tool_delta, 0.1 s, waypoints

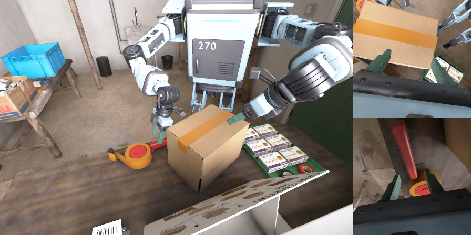R -98 510 548, -28 95 -14, 44 0 -90, 55. L 205 320 444, -40 79 47, 76 0 65, 93. Base. Camera 586, -1 59 81, 100 2 0

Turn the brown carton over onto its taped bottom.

R496501497502502508500 L485497501 B500500500
